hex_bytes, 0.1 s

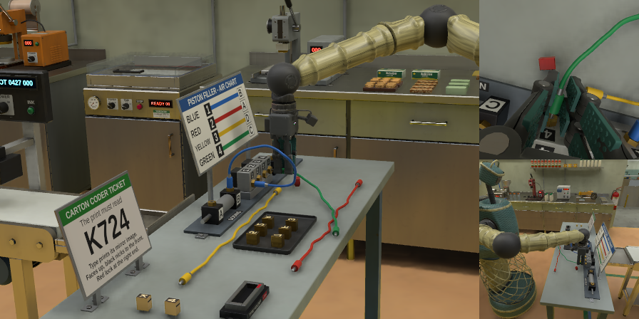R 100 558 1909, 0 100 0, -37 0 -93, 13. Camera 617, -1 27 96, 100 3 0

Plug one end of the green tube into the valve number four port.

7FA8048038008007FFFF7
